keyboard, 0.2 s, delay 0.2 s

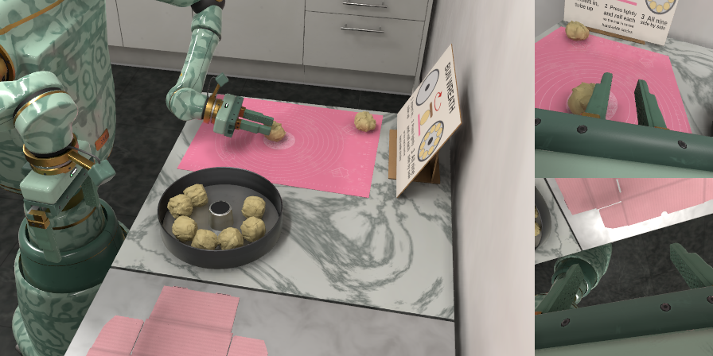R -288 656 678, 0 100 0, -26 0 -97, 110. L -2 895 1271, 96 22 -16, -16 0 -99, 30. Base. Camera 964, 0 64 77, 100 0 0

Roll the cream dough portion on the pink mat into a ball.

L> d1 f16 w5
